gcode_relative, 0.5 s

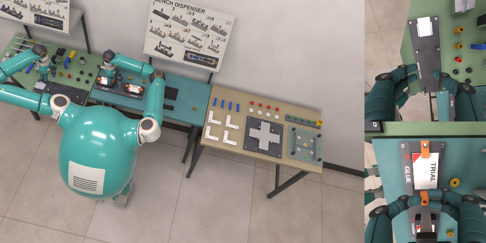R 465 100 857, 1 0 -100, 100 4 1, 11, tips 0 -15 129, 12 12 131, -12 12 131. L 314 406 948, 1 0 -100, 98 -18 1, 30, tips 0 24 146, 12 -23 146, -12 -23 146. Base. Camera -600 -367 2462, 49 -1 -87, 21 -97 13

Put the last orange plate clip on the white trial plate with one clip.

T1 G91 G1 X2.0 Y1.7 Z-8.4 A-0.2 B1.4 C0.0 S0.0
T2 G91 G1 X0.0 Y0.0 Z0.0 A0.0 B0.0 C0.0 S29.8
